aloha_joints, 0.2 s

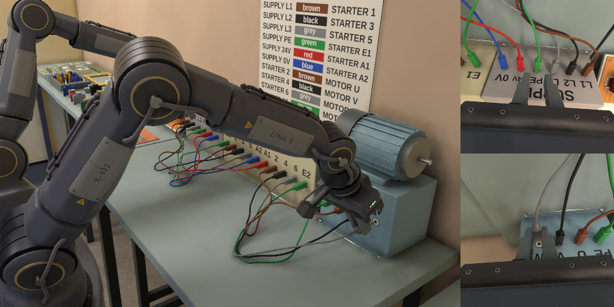R joints 11 28 -9 81 -5 36 -21, 607 -399 78, 51 0 -86, 0 100 0, 12. L joints -8 23 -11 87 -19 40 5, 599 273 135, 51 0 -86, 0 100 0, 21. Torso joints 435. Base. Camera 5 -831 526, 52 76 -39, 83 -56 0
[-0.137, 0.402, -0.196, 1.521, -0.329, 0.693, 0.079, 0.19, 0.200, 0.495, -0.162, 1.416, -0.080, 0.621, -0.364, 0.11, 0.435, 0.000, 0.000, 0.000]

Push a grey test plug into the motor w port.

[-0.136, 0.403, -0.196, 1.520, -0.328, 0.693, 0.079, 0.19, 0.201, 0.499, -0.162, 1.409, -0.078, 0.629, -0.364, 0.00, 0.435, 0.000, 0.000, 0.000]
